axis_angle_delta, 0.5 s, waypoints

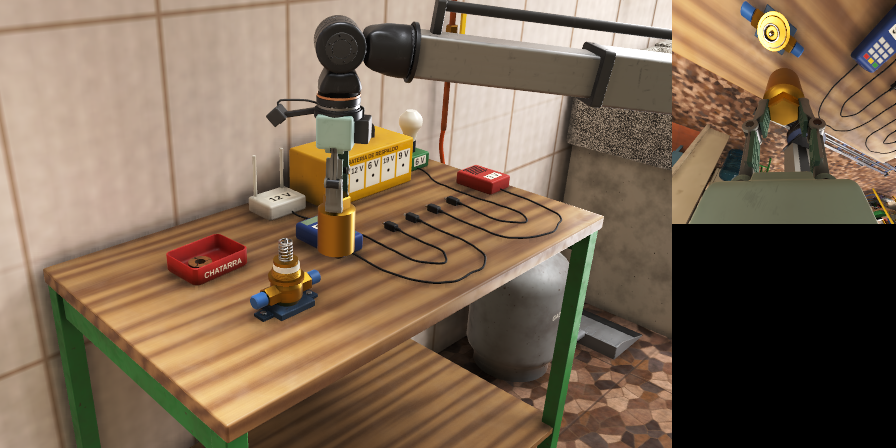R 657 710 195, 0 0 -100, 56 -83 0, 35. Camera -34 1407 602, 64 -64 -42, -70 -71 2

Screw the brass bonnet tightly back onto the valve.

position: 5.5 5.4 0.8; rotation: -0.03 0.02 1.00 3.7; gripper: 0.1
